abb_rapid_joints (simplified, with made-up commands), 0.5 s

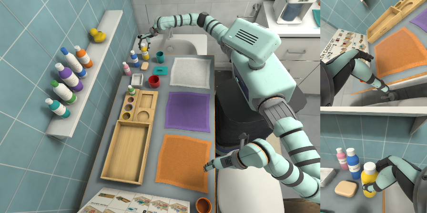R joints 27 85 4 90 103 -54 66, 626 -468 887, 35 58 -74, 86 -51 0, 39, tips 12 9 104, 18 61 106, 4 61 105. L joints -11 87 61 133 119 -103 70, 415 376 943, 0 0 -100, -100 0 0, 81, tips 13 10 103, 18 -89 104, 3 -89 105. Torso joints 98. Base. Camera 588 478 1693, 1 -50 -86, -98 18 -11
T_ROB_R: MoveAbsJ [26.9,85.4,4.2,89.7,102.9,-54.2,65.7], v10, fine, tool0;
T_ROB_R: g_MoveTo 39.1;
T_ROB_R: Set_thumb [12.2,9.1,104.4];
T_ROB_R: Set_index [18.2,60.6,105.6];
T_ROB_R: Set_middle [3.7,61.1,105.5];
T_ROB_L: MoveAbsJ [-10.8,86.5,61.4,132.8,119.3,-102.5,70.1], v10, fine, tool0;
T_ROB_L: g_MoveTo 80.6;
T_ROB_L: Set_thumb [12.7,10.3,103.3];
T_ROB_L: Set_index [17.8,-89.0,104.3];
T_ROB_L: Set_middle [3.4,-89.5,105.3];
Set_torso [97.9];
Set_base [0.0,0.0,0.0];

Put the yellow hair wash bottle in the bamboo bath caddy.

T_ROB_R: MoveAbsJ [29.6,93.1,6.8,89.6,110.9,-60.4,69.7], v150, fine, tool0;
T_ROB_R: g_MoveTo 24.1;
T_ROB_R: Set_thumb [13.7,26.9,101.6];
T_ROB_R: Set_index [17.4,50.0,102.4];
T_ROB_R: Set_middle [3.7,55.0,103.9];
Set_base [-0.1,0.0,0.0];
